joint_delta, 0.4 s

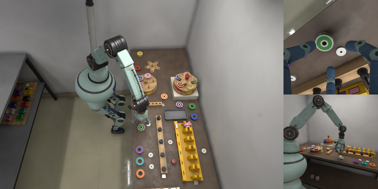R joints 54 29 106 11 41 -88, 269 -392 93, 0 1 -100, 90 44 1, 61, tips 0 -39 146, 33 19 146, -33 19 146. Torso joints 270. Base. Camera 242 -947 1290, 3 54 -84, 100 -5 0

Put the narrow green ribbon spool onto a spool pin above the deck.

R510536470498491502501t500501500i500500500m500500500 B500500500
